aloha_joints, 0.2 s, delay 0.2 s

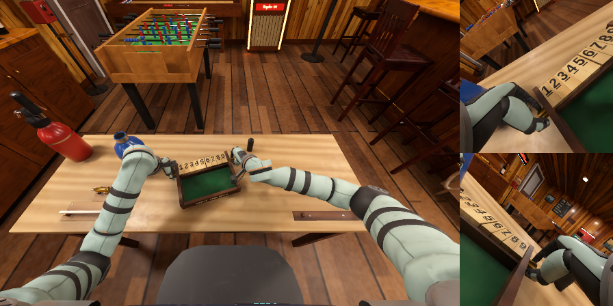R joints 47 35 -63 104 18 -62 91, 510 -15 37, 27 25 -93, 90 27 34, 3, tips 13 28 104, 13 51 105, 6 38 52. L joints 16 24 -8 118 60 -120 84, 437 228 37, -19 -22 -96, -93 -28 25, 9, tips 13 -23 104, 13 -54 105, 5 -36 62. Torso joints 244. Base. Head 0 46. Camera 138 0 582, 60 0 -80, 0 -100 0
[0.284, 0.412, -0.146, 2.053, 1.044, -2.100, 1.467, 0.11, 0.013, -0.023, 0.104, 0.013, -0.054, 0.105, 0.005, -0.036, 0.062, 0.816, 0.609, -1.105, 1.817, 0.309, -1.085, 1.580, 0.04, 0.013, 0.028, 0.104, 0.013, 0.051, 0.105, 0.006, 0.038, 0.052, 0.244, 0.000, 0.000, 0.000, -0.001, 0.800]

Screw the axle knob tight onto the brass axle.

[0.357, 0.392, -0.105, 1.961, 1.256, -2.301, 1.571, 0.09, 0.013, -0.025, 0.104, 0.013, -0.050, 0.105, 0.005, -0.036, 0.062, 0.685, 0.584, -1.078, 1.818, -0.088, -0.966, 1.655, 0.01, 0.014, 0.041, 0.100, 0.015, 0.038, 0.100, 0.006, 0.038, 0.052, 0.245, 0.000, 0.000, 0.000, -0.003, 0.802]
